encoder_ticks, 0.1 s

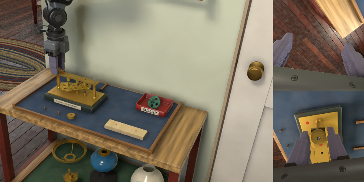R joints 75 50 -111 104 -60 -17 -126, 396 -278 126, 0 0 -100, 100 -5 0, 34. L joints 74 17 -94 99 -75 -14 -63, 393 -11 218, -2 -16 -99, -79 -60 11, 94. Torso joints 548. Base. Camera -637 -917 723, 83 26 -50, 33 -94 6
2899,2619,779,3226,1371,1856,609,34,2885,2238,982,3179,1194,1884,1334,94,548,0,0,2048

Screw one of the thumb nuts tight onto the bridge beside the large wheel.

2899,2619,779,3227,1370,1856,610,0,2885,2238,982,3179,1194,1884,1334,94,548,0,0,2048
